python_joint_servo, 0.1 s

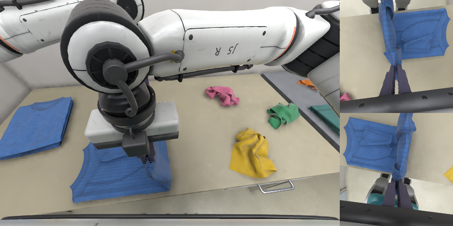R joints 101 2 -81 112 -76 95 103, 261 54 1062, 0 0 -100, 16 -99 0, 7. L joints 100 26 -86 95 99 -98 -100, 450 84 1062, 0 0 -100, -16 99 0, 8. Torso joints 404. Base. Head 0 50. Camera 147 0 1368, 64 0 -77, 0 -100 0
right.servo_j([1.764, 0.033, -1.405, 1.960, -1.331, 1.651, 1.795])
right.gripper.move(0.007)
left.servo_j([1.738, 0.447, -1.494, 1.664, 1.736, -1.705, -1.746])
left.gripper.move(0.008)
torso.move(0.404)
base.move(0.000, 0.000, 0.000)
head.move(0.001, 0.873)

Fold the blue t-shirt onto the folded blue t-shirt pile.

right.servo_j([1.767, 0.058, -1.408, 1.979, -1.323, 1.656, 1.832])
right.gripper.move(0.005)
left.servo_j([1.733, 0.393, -1.490, 1.625, 1.730, -1.706, -1.775])
left.gripper.move(0.004)
base.move(0.000, 0.000, 0.038)
